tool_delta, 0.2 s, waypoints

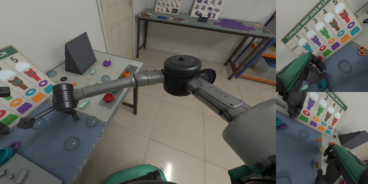R -283 430 236, -1 100 0, -75 -1 66, 29, tips 16 16 107, 16 77 107, 6 44 74, -10 40 66, -22 39 59. L -476 395 142, -1 100 0, 92 1 -39, 3, tips 15 -36 124, 24 -52 126, 6 -55 125, -10 -40 66, -21 -39 59. Base. Head -14 42. Camera 490, 2 76 65, 100 -3 0

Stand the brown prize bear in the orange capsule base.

R500500500500500500499t499500500i500500500m500500500r500500500l500500499 L499500500500500499506t500505500i500491500m500493500r500500500l500500500 B500500500
